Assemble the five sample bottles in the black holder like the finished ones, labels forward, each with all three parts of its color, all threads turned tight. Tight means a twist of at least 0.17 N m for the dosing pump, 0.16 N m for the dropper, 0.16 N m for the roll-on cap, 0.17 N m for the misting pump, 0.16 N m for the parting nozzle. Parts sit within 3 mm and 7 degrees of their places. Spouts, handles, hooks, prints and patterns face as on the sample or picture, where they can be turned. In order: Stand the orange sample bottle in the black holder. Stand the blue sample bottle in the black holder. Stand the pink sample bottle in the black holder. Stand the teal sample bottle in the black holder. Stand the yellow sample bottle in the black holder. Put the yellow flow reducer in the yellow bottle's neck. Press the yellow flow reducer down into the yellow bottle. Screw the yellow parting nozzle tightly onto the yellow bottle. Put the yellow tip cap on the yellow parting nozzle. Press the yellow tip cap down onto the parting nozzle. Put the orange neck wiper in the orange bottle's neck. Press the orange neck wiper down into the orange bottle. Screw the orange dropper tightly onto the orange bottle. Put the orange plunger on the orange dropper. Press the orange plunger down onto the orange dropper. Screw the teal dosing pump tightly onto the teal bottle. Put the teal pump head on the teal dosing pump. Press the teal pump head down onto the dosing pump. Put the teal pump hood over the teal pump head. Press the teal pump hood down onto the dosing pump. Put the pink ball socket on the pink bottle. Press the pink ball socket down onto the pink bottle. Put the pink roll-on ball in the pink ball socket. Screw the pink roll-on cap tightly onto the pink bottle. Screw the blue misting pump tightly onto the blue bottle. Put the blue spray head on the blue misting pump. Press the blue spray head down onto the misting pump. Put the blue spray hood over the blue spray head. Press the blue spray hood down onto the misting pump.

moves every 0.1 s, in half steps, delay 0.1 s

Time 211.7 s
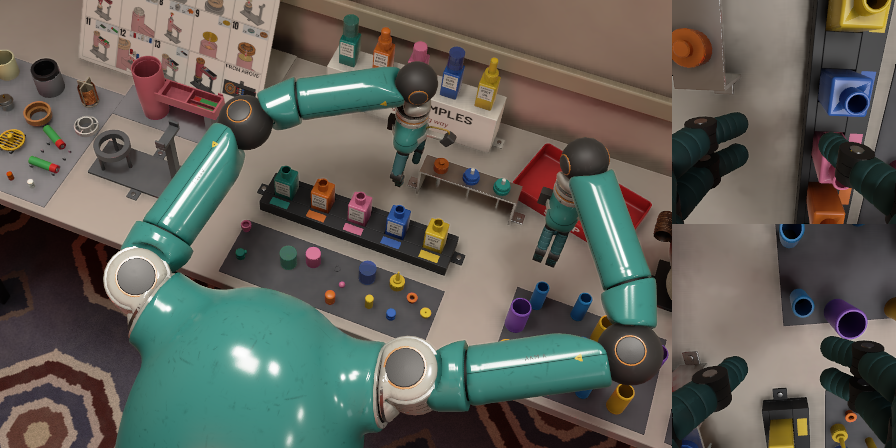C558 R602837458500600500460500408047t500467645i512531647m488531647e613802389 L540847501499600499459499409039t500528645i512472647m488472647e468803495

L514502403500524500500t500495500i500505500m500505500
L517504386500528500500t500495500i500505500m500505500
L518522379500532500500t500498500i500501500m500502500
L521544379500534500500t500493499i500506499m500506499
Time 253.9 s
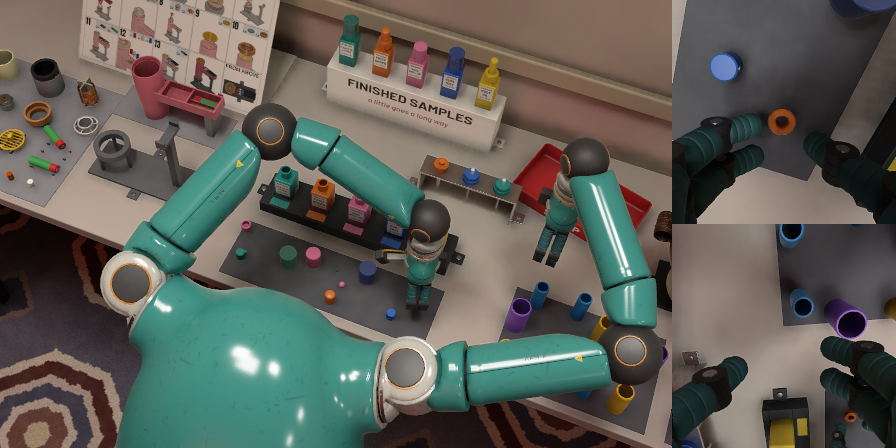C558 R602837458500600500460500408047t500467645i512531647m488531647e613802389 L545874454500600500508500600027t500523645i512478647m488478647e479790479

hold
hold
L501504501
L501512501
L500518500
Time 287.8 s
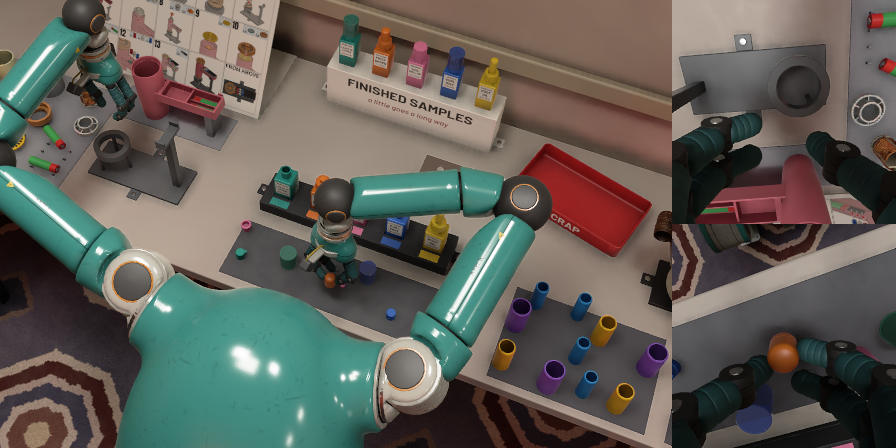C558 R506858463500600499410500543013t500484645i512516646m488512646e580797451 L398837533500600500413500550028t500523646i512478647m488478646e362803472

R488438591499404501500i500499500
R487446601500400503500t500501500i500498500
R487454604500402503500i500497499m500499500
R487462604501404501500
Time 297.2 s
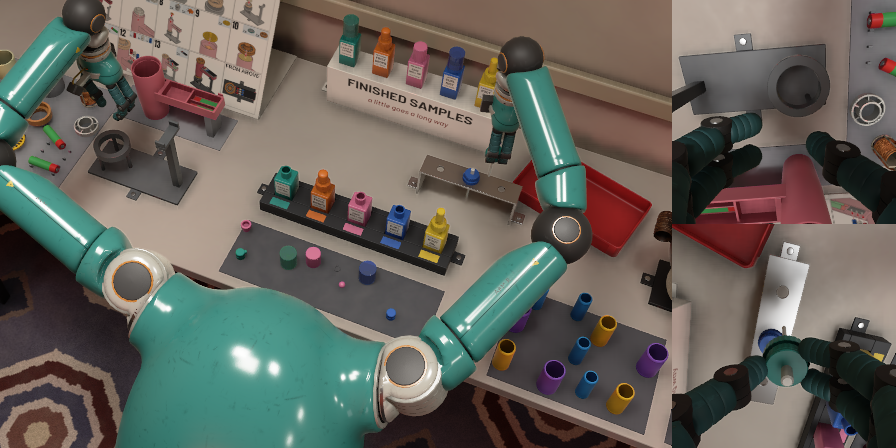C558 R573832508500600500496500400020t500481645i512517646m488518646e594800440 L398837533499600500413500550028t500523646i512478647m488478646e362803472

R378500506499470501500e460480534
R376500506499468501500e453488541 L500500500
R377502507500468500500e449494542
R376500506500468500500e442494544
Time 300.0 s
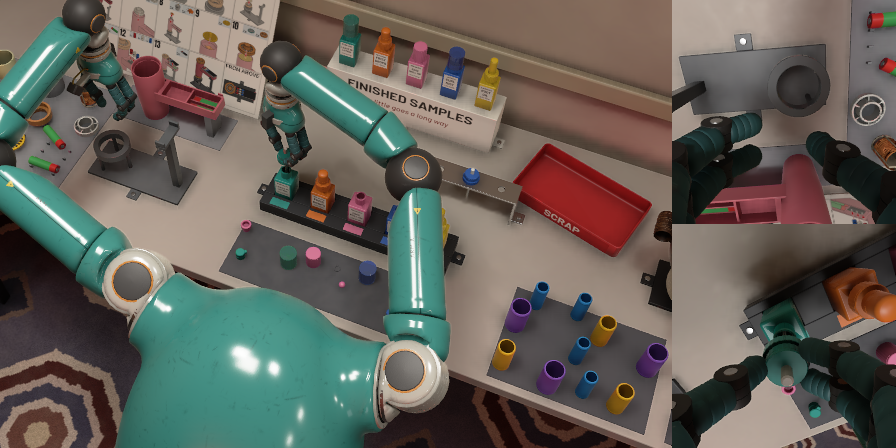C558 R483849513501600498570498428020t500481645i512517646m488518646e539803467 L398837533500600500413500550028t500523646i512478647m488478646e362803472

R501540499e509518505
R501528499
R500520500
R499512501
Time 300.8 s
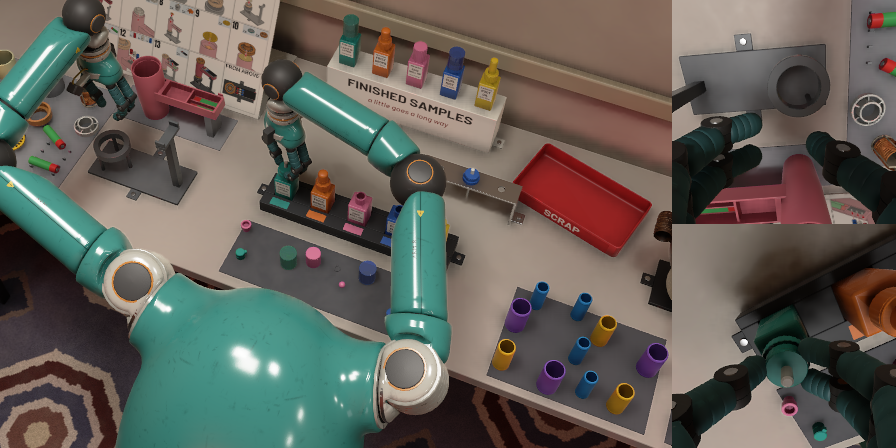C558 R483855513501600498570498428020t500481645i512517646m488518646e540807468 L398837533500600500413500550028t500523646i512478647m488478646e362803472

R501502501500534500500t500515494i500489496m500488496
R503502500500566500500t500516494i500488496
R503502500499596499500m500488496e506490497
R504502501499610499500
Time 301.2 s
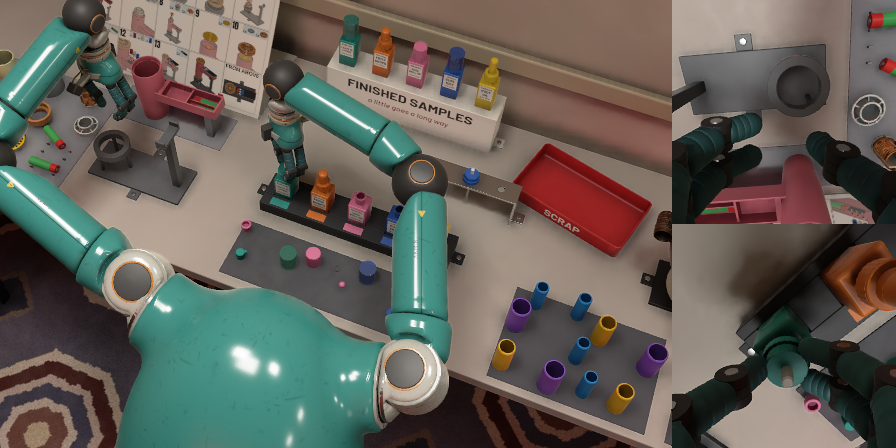C558 R484855513500600498530498405019t500482645i512517646m488518646e541806468 L398837533500600500413500550028t500523646i512478647m488478646e362803472

R504504498499616499500
R504504498499618499500e508490497
R504502498499618499500
R503502497499618499500e508484494
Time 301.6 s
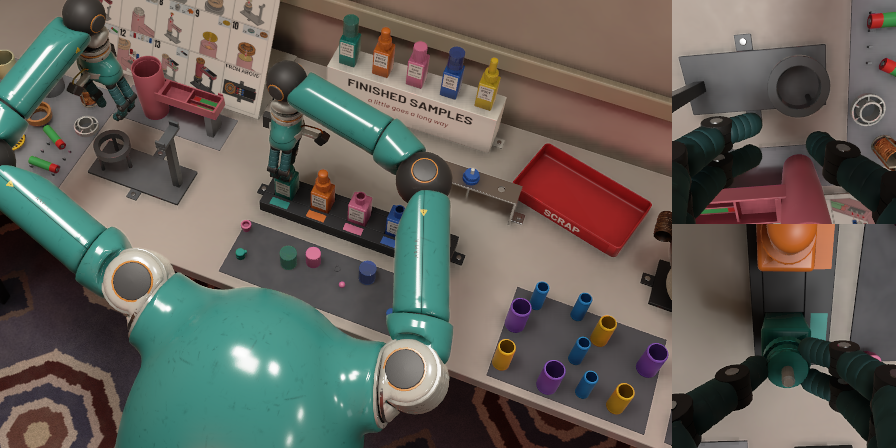C558 R484855513498600499447498415019t500482645i512517647m488518646e543804467 L398837533500600500413500550028t500523646i512478647m488478646e362803472

R503502497499618499500
R501504496499618499500
R501504496499618499500e503482494
R501504496499618499500
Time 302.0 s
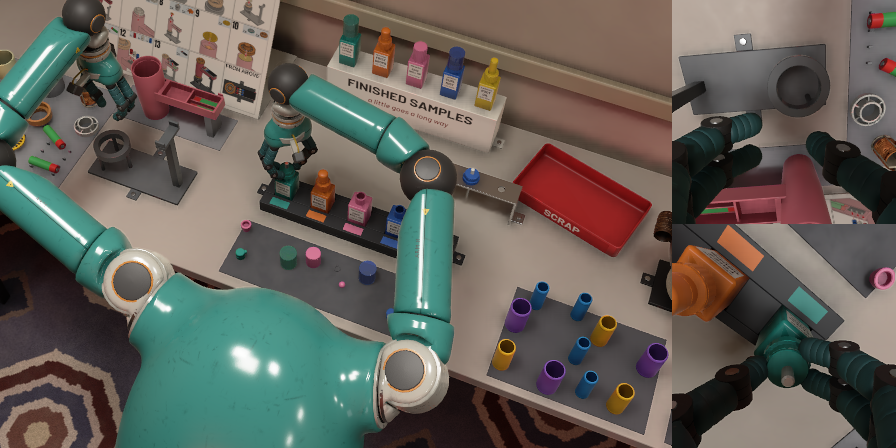C558 R485855512498600501400498498019t500482645i512518647m488518646e544800466 L398837533500600500413500550028t500523646i512478647m488478646e362803472

R500504494497616497500e494480494
R498504496497618497500
R497504497497618497500e491480492
R497504497499616499500
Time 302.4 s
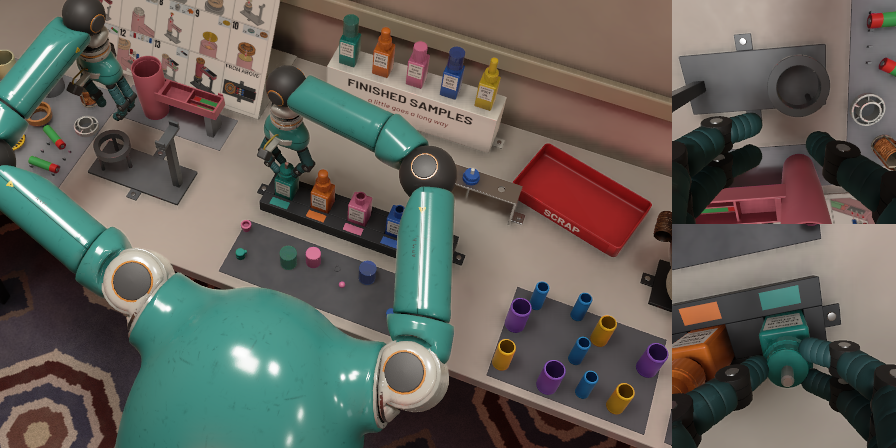C558 R484855512499600502434498575019t500482645i512518647m488518646e543796464 L398837533500600500413500550028t500523646i512478647m488478646e362803472

R497504497497616497500
R496504499497618497500e481482493
R496504499497618497500
R496504499499618499500e480478492
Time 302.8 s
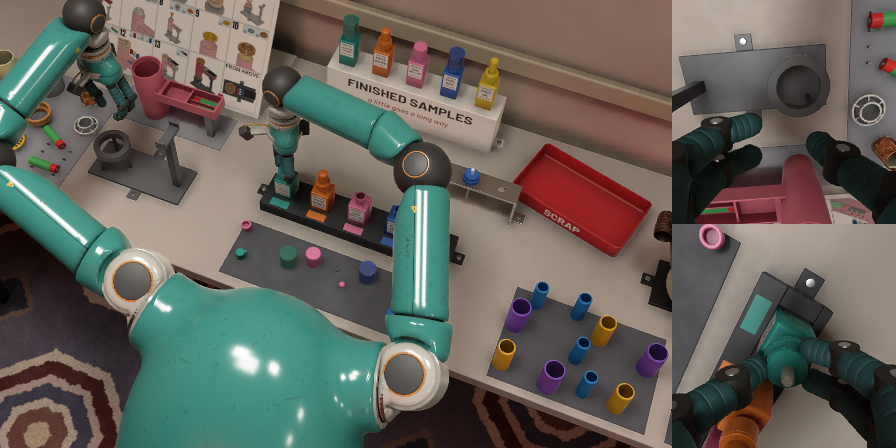C558 R483855512501600502505498600019t500482645i512518647m488518646e540792463 L398837533500600500413500550028t500523646i512478647m488478646e362803472

R497504500499618499500
R497504500497618497500
R499504501497618497500e479486493
R499504501499618499500
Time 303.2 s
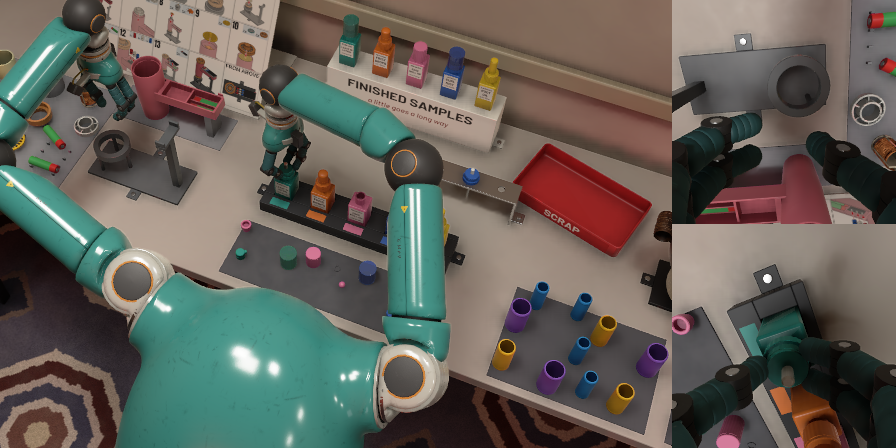C558 R483855512502600500580498560019t500482645i512518647m488518646e536789462 L398837533499600500413500550028t500523646i512478647m488478646e362803472

R500504503499616499500e492500500
R500504503499614499500
R500504503499608499500t500511496i500490497m500490497
R500504503500582500500t500504499i500497499m500497499
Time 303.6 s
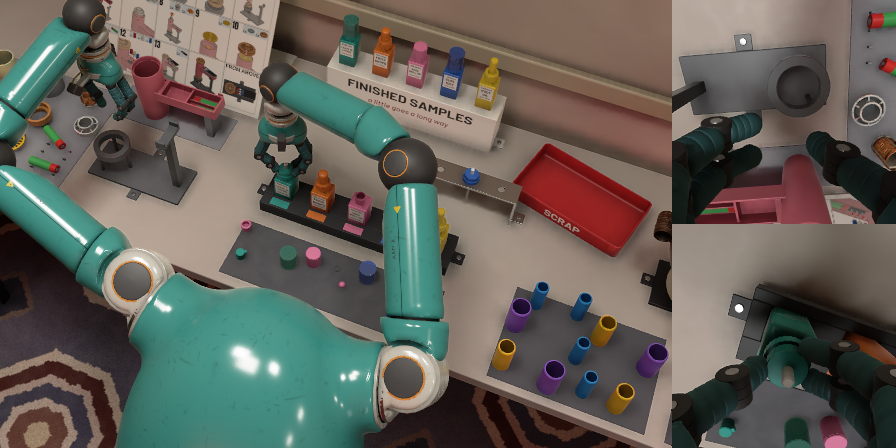C558 R483855513502600499598498480019t500482645i512518647m488518646e534788461 L398837533499600500413500550028t500523646i512478647m488478646e362803472

R501504501500550500500t500499500i500501500m500501500e493492496
R501504501500522500500t500498500i500502500m500502500
Rt500497500i500504500m500503500
R500502500t500496500i500505500m500504500
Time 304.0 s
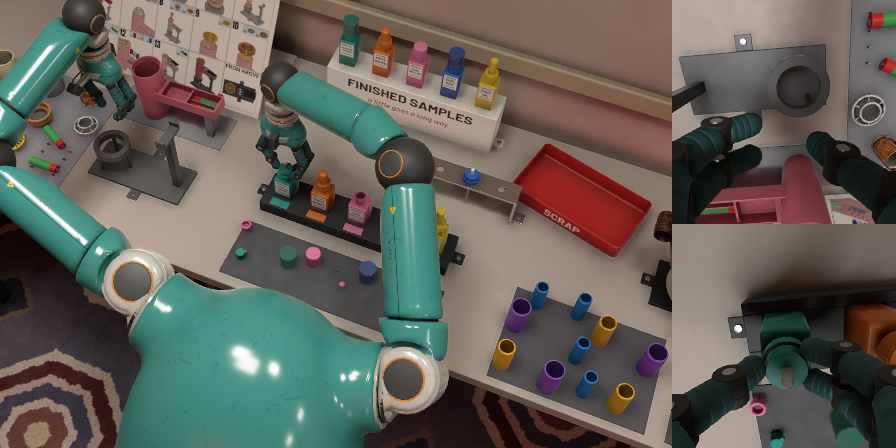C558 R483856513501600499591498458025t500479645i512520646m488521646e533786460 L398837533500600500413500550028t500523646i512478647m488478646e362803472

Rt500495500i500506500m500505500
Rt500495500i500504500
R500498500500496500500t500498500i500502500m500502500
R500498500500484500500
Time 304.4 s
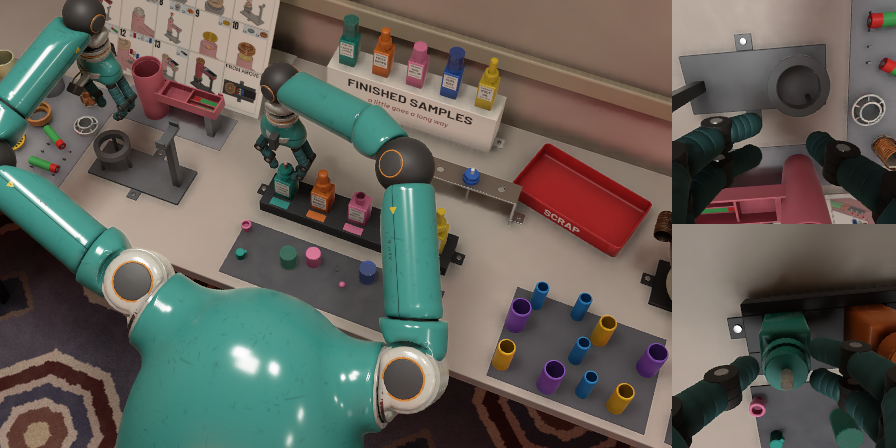C558 R483856513501600499592498460034t500474645i512525647m488525646e533786460 L398837533500600500413500550028t500523646i512478647m488478646e362803472

R500500500499466501500
R499500499499434501500
R500500497501404501500e511510505
R500500497501390501500
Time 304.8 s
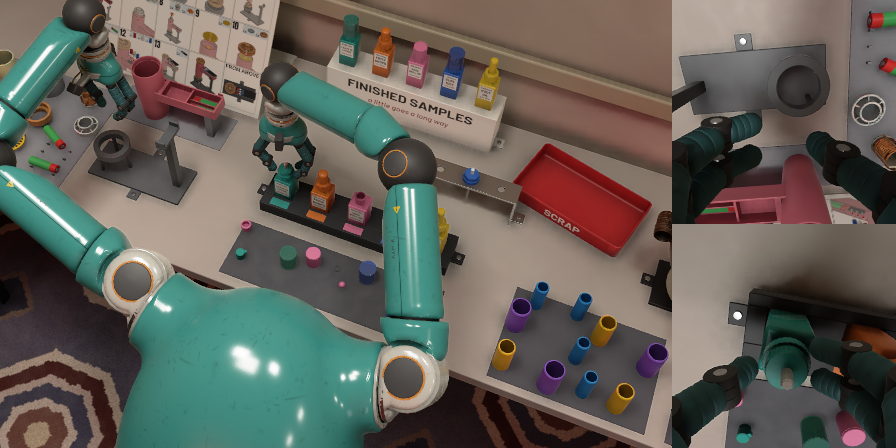C558 R483856513502600499599499516033t500475645i512525647m488525647e535789462 L398837533499600500413500550028t500523646i512478647m488478646e362803472

R500498497501386501500e516514507
R501500499500386503500
R501500499500384503500e514514505
R501500499501384501500
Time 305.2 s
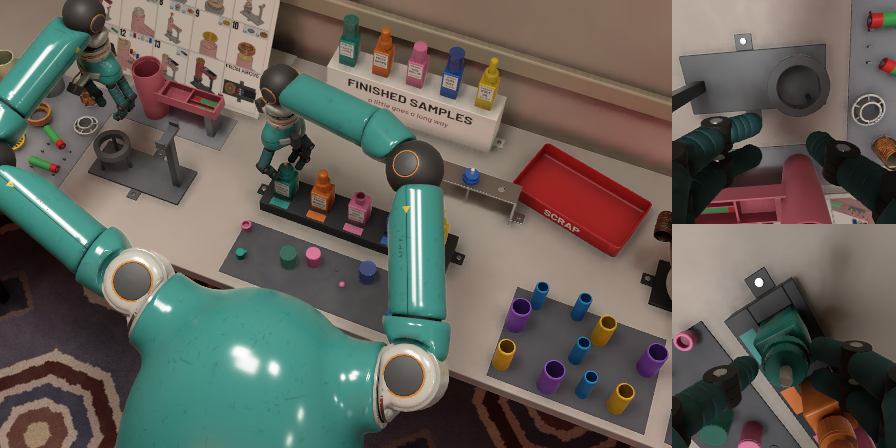C558 R483856512501600500561499579033t500475645i512525647m488525646e538792463 L398837533499600500413500550028t500523646i512478647m488478646e362803472

R501498499501384501500
R503498500501384501500e513516507
R503500500500384503500
R501500499500384503500e509512505
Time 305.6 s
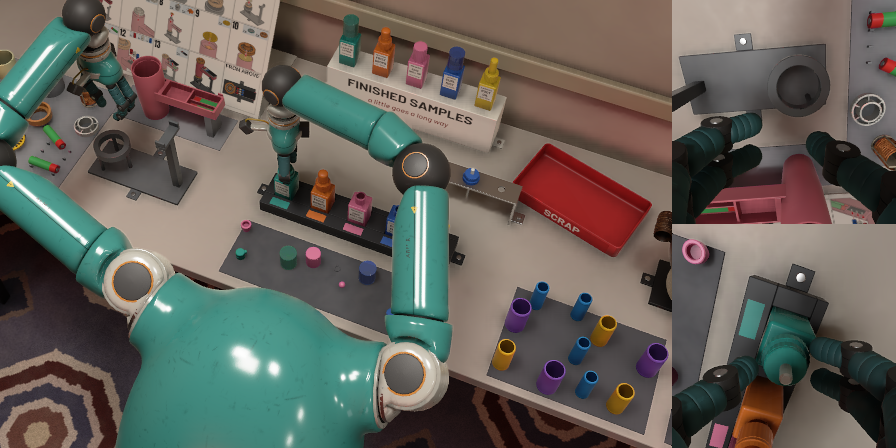C558 R484855512500600501480499598033t500475645i512525647m488525647e541796464 L398837533500600500413500550028t500523646i512478647m488478646e362803472

R503502500500384500500
R501498501501386501500
R501500501501386501500e504518507
R501500501501384501500
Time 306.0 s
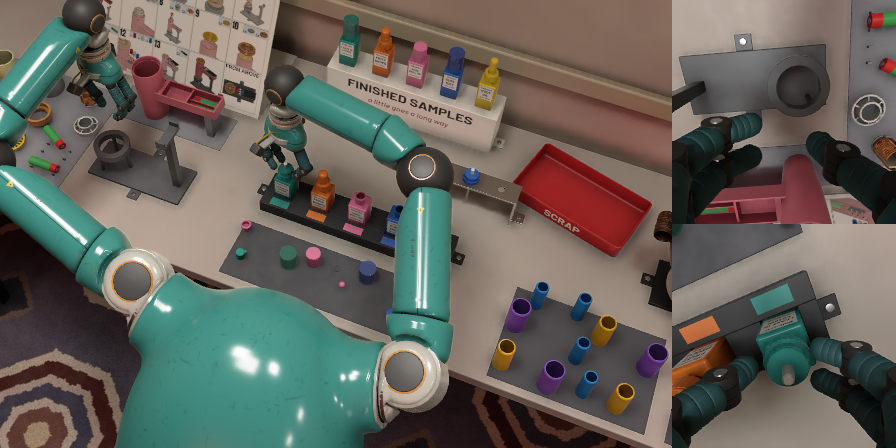C558 R484855512499600501413499549033t500475645i512525647m488525646e543799466 L398837533499600500413500550028t500523646i512478647m488478646e362803472

R501500501500384500500e497514506
R500500503500384500500
R499500501501384501500e499512504
R499500501501384501500
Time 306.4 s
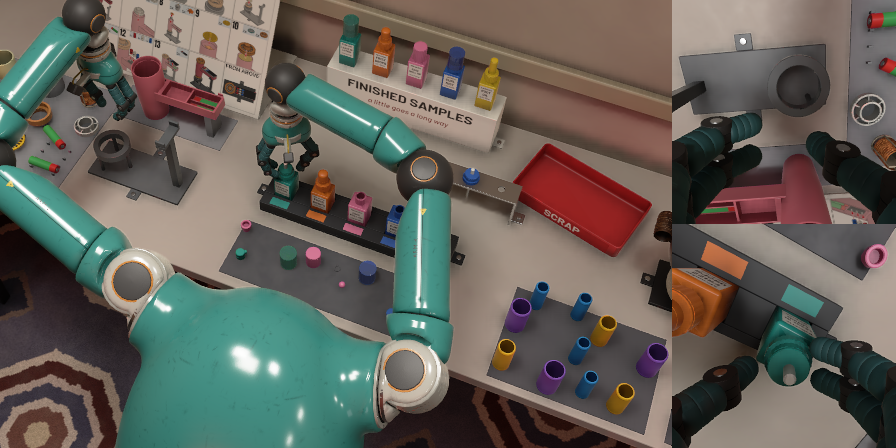C558 R484855513499600500410499456033t500475645i512525647m488525646e543803467 L398837533500600500413500550028t500523646i512478647m488478646e362803472

R499498501501384501500
R499500501501384501500e497510503
R499500501501386501500
R499500501503384500500
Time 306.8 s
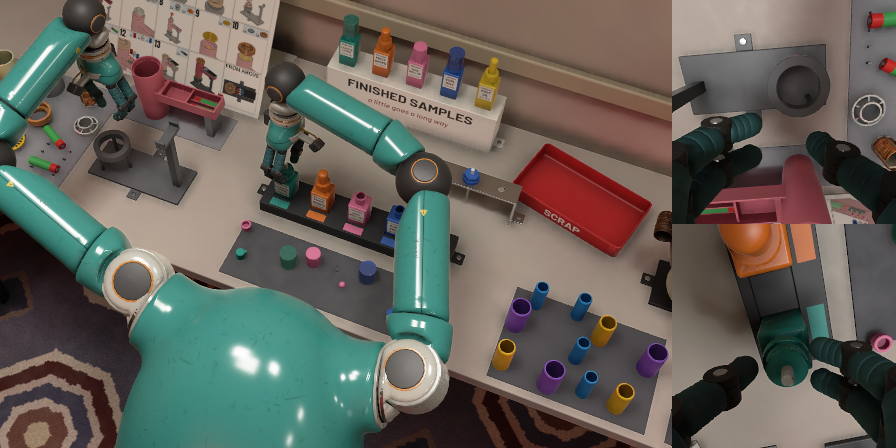C558 R484855513499600499465499406033t500475645i512525647m488525647e542805467 L398837533499600500413500550028t500523646i512478647m488478646e362803472

R497500500501384501500e494506503
R499500499501386501500
R499498499501396501500t500505500i500495500m500495500
R499500499501424501500
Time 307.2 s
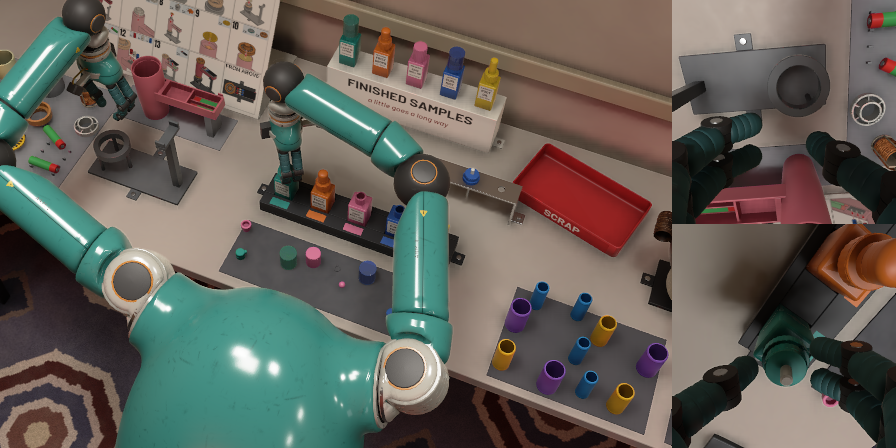C558 R484855513500600500545500411032t500475645i512524647m488524647e542807468 L398837533500600500413500550028t500523646i512478647m488478646e362803472

R499500499500454500500t500505500i500495500m500495500
R500500500500480500500t500505500i500495500m500495500
Rt500505500i500495500m500495500
Rt500499500i500495500m500499500
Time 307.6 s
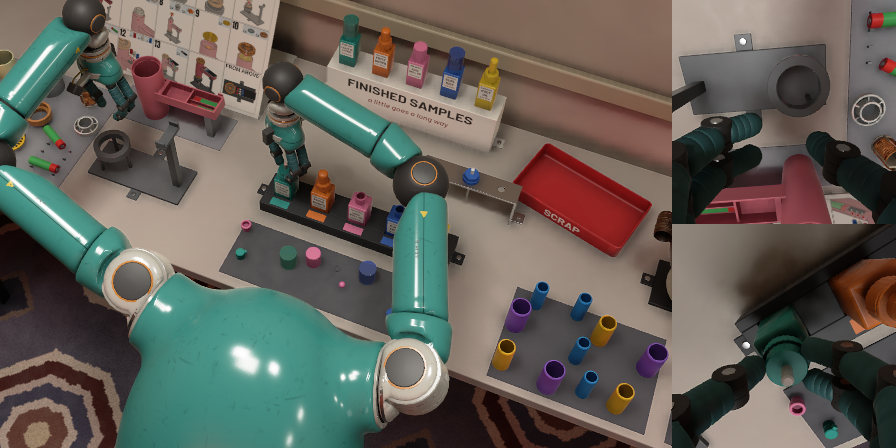C558 R483855513500600500563500422021t500480646i512518647m488519647e542808468 L398837533500600500413500550028t500523646i512478647m488478646e362803472

Rt500507497i500495498m500495498
R500500500500504500500t500519492i500488495m500486495e503494497
R500500500500514500500t500524489i500485493m500483493e503492497
R500500500500534500500t500517493i500490496m500488496
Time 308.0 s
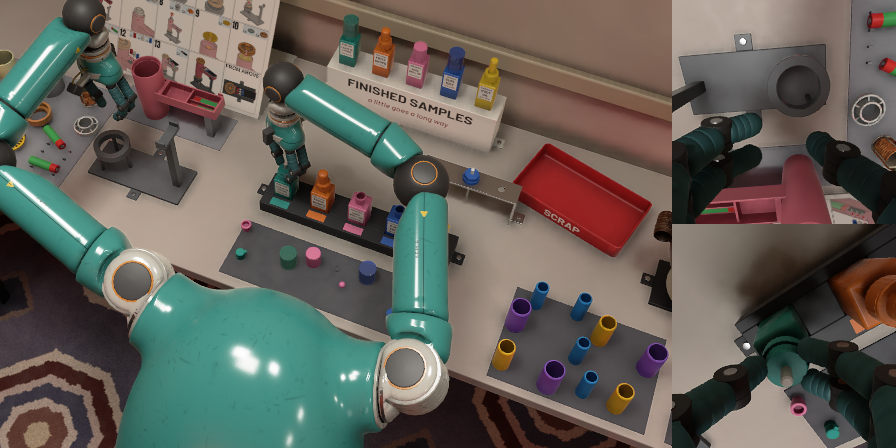C558 R483855513500600500557500418018t500482645i512517646m488518646e542807468 L398837533500600500413500550028t500523646i512478647m488478646e362803472

R501500499499566499500t500514494
R504502498499594499500t500513495m500489496e504494498
R504500498500606497500t500512496i500490497
R504500498500610497500i500491497e503490497
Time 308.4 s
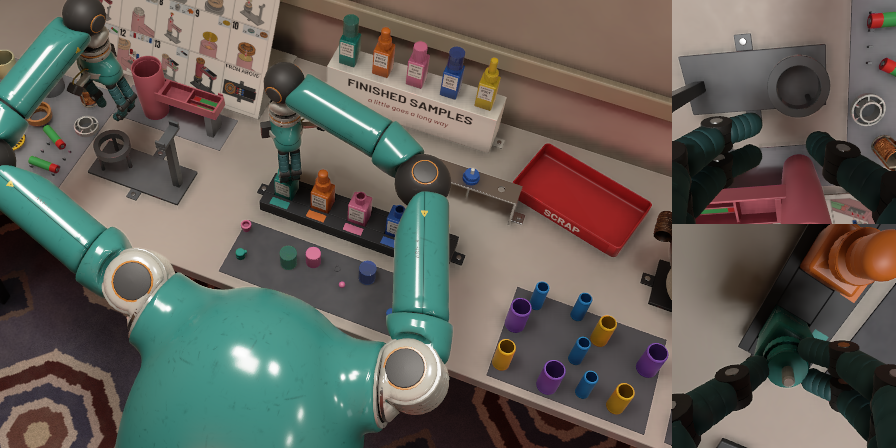C558 R484855513500600500501500400019t500482645i512517646m488519646e543806468 L398837533499600500413500550028t500523646i512478647m488478646e362803472

R503502500499612499500t500513495
R503502497499612499500e504486496
R501502496499612499500
R501502496499614499500t500514494i500490496
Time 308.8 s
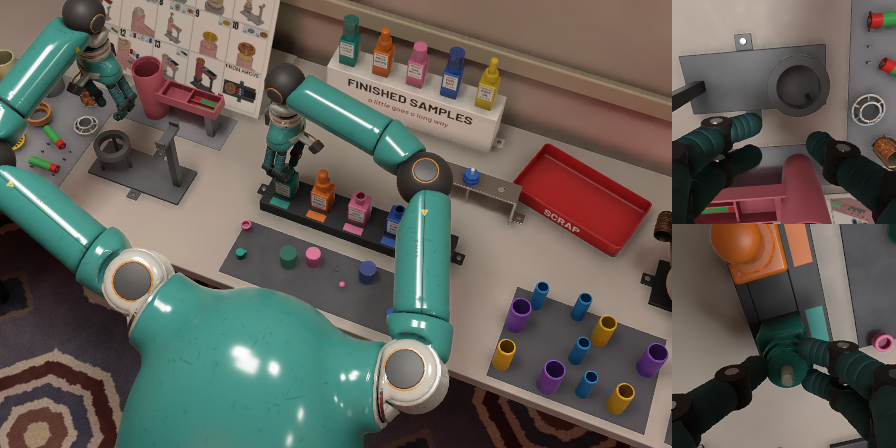C558 R485855512500600500427500432019t500482645i512517646m488519646e543804467 L398837533500600500413500550028t500523646i512478647m488478646e362803472

R500502497499612499500t500516494i500489496m500487496e501488496
R500502497499612499500
R498502496499612499500e500484494
R498502496499612499500
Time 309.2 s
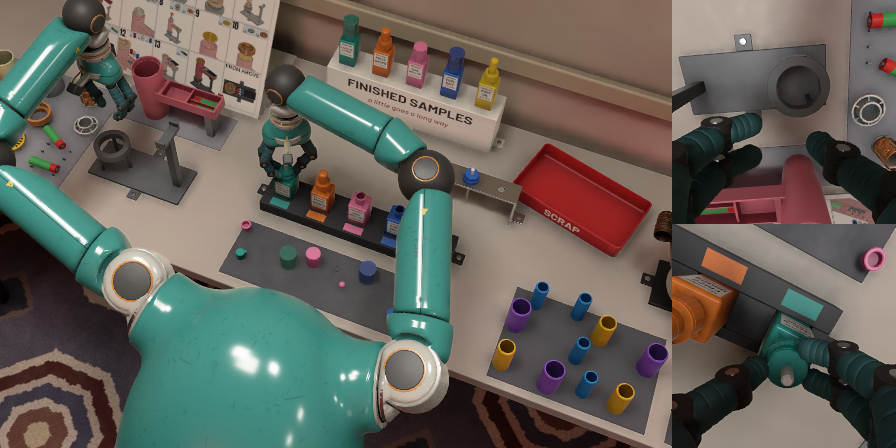C558 R484855511500600500402500519019t500482645i512517646m488519646e543801466 L398837533500600500413500550028t500523646i512478647m488478646e362803472

R498502496499612499500
R499502499499612499500e494480494
R499502499497612497500
R497504497497612497500
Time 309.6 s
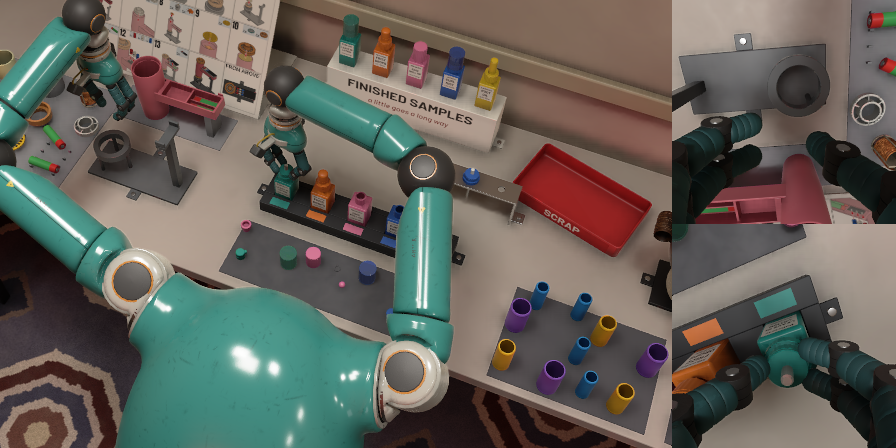C558 R484855511500600500439500580019t500482645i512517646m488519647e542797465 L398837533500600500413500550028t500523646i512478647m488478646e362803472

R496504499499612499500e490486496
R496504499499612499500
R497504500497612497500
R497504500496612499500e483482495
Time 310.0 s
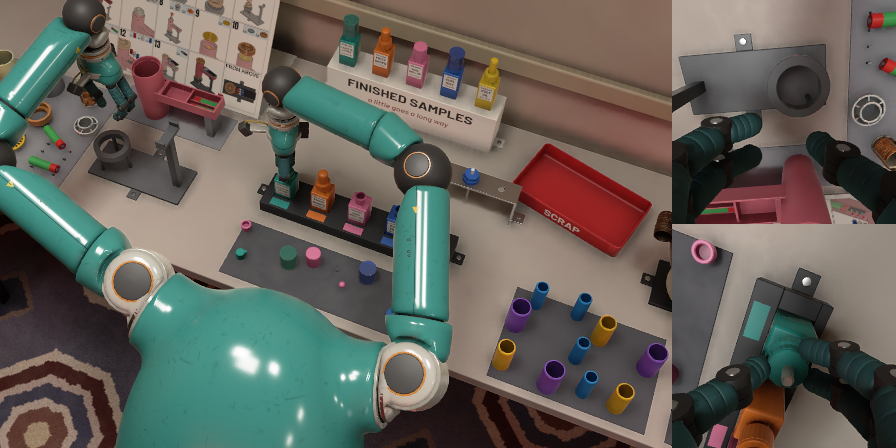C558 R483855511500600500518500598019t500483645i512518646m488519647e541794464 L398837533500600500413500550028t500523646i512478647m488478646e362803472

R497504500499614499500
R497504500499612499500
R499504501497612500500e487484493
R499504501497612500500
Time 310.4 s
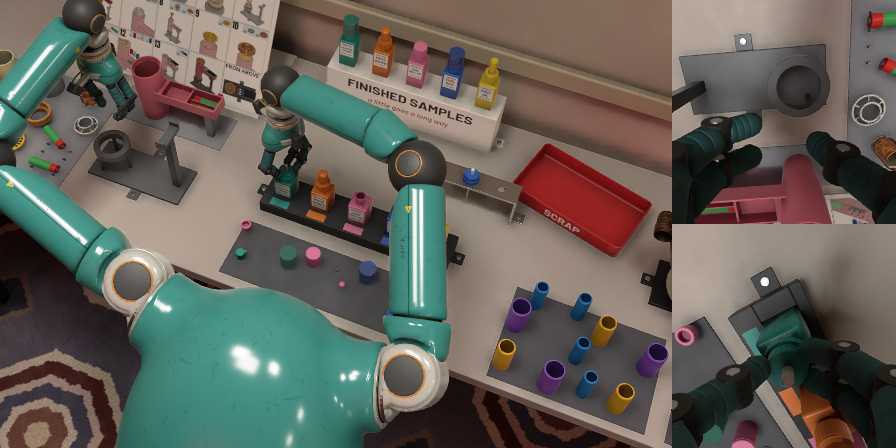C558 R483855512500600500585500552019t500483645i512518646m488519647e538790462 L398837533499600500413500550028t500523646i512478647m488478646e362803472

R499504501499612499500
R501504501499612499500e486484492
R501504501499610499500
R501504501499600499500t500510496i500491497m500490497
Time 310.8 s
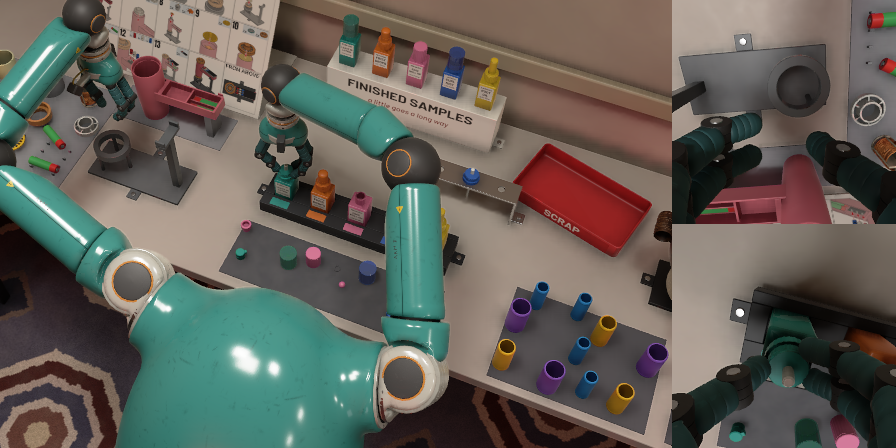C558 R483856513500600500593500463019t500483645i512518646m488519647e535786460 L398837533500600500413500550028t500523646i512478647m488478646e362803472

R500504500497572500500t500503499i500497499m500497499e484484491
R500504500499544501500t500499500i500501500m500501500e474472484
R500502500500520500500t500498500i500503500m500503500
Rt500497500i500504500m500504500
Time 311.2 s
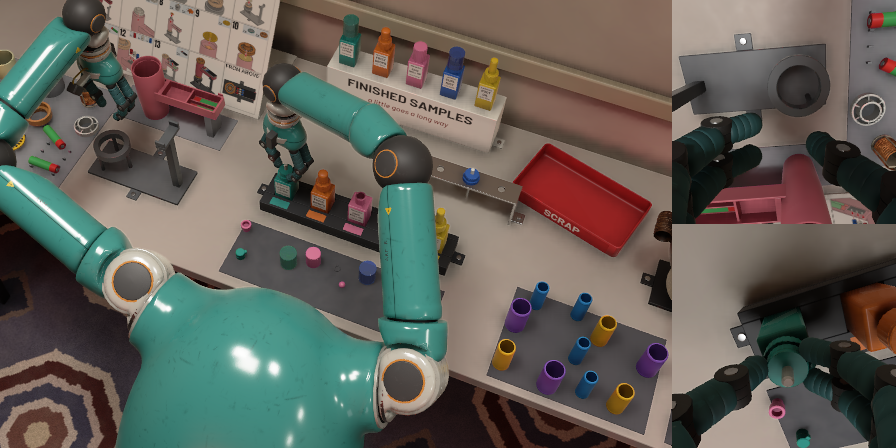C558 R483856513500600500579500438022t500481645i512519647m488521647e531782458 L398837533500600500413500550028t500523646i512478647m488478646e362803472

Rt500495500i500505500m500504500
R500502500500500500500t500494500i500505500
Rt500496500
R500500500500496500500
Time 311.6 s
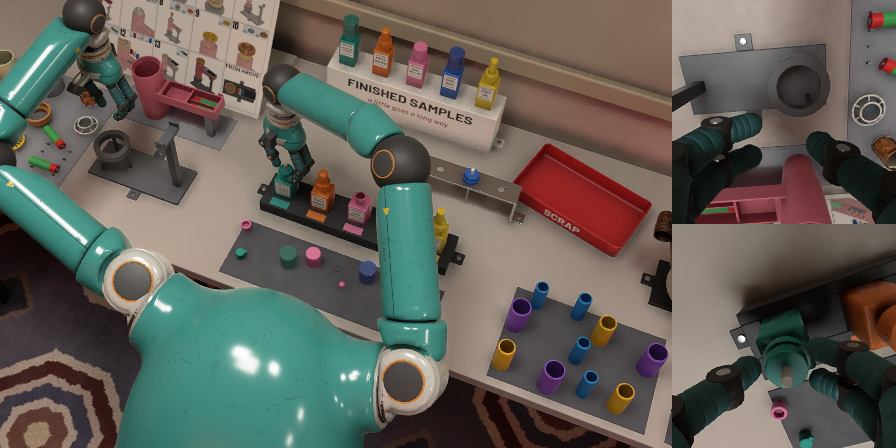C558 R483856513500600500579500438032t500475645i512524647m488525647e531782458 L398837533500600500413500550028t500523646i512478647m488478646e362803472

R500500500500484500500
R499498499500466500500
R499498499501432501500e520520514
R501500499501402501500
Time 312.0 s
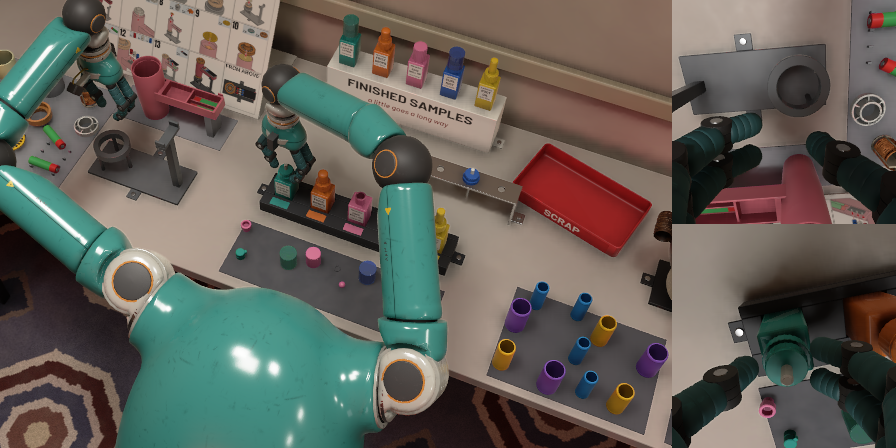C558 R483856513500600500596500472033t500475645i512525647m488525647e533784459 L398837533500600500413500550028t500523646i512478647m488478646e362803472

R501500499501388501500e522522512
R500498497501384501500
R500498497501386501500e513516510
R501500499500396500500t500505500i500495500m500494500
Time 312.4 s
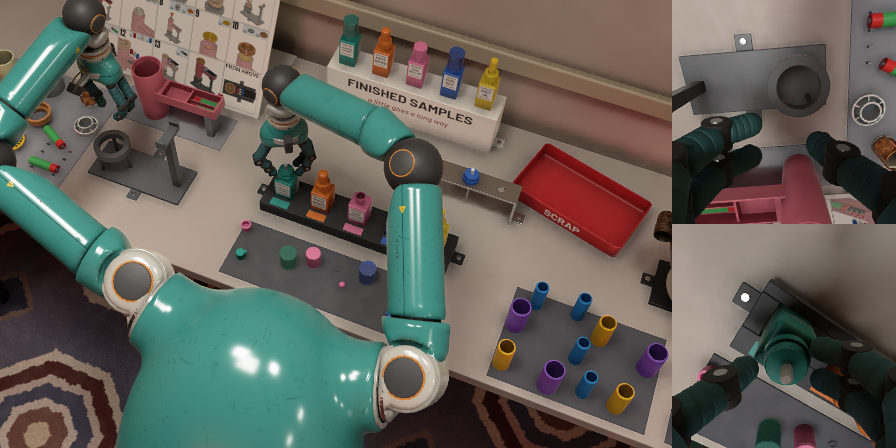C558 R483856512500600500590500544033t500475645i512525647m488525647e537789462 L398837533500600500413500550028t500523646i512478647m488478646e362803472

R500500500500424500500
R500502500500454500500i500495500m500494500
R500500500500480500500t500505500i500495500m500494500
R501500499500494500500t500505500i500495500m500494500
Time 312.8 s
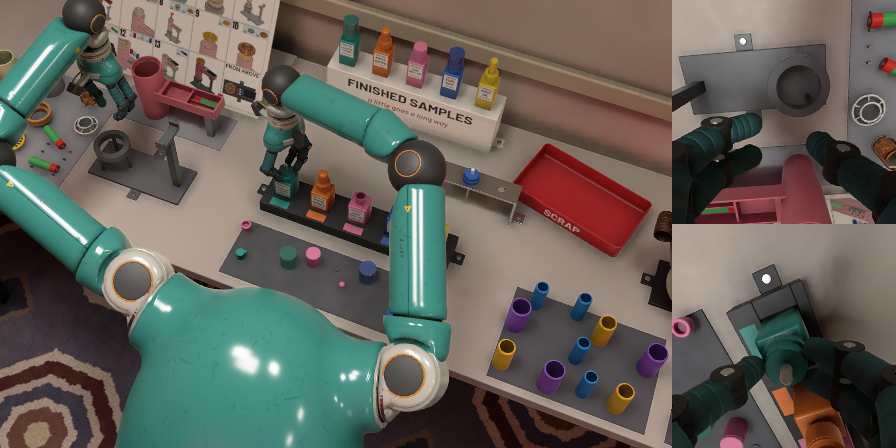C558 R483856512500600500566500576023t500479645i512520647m488519647e538791463 L398837533500600500413500550028t500523646i512478647m488478646e362803472

Rt500499500i500495500m500499499
Rt500507497i500495498m500493497
R500500500500502500500t500519491i500487494m500485493
R500500500500512500500t500529486i500481491m500479491
